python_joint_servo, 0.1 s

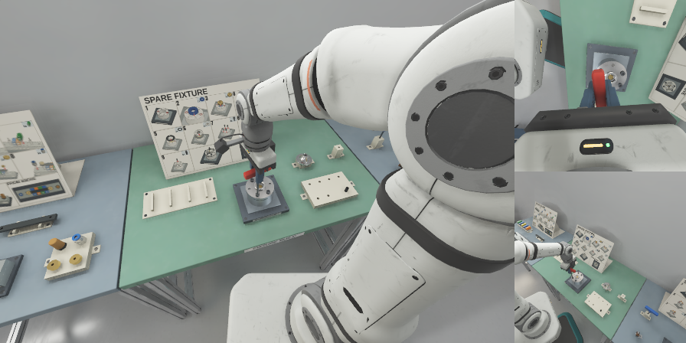R joints -25 0 126 0 55 -94, 384 149 1023, -1 0 -100, 88 48 -1, 17. Torso joints 462. Camera 1 150 1489, 65 0 -76, 0 -100 0
arm.servo_j([-0.432, -0.004, 2.198, 0.000, 0.954, -1.638])
arm.gripper.move(0.017)
torso.move(0.462)

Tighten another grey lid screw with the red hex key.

arm.servo_j([-0.427, -0.009, 2.204, 0.006, 0.951, -2.162])
arm.gripper.move(0.000)
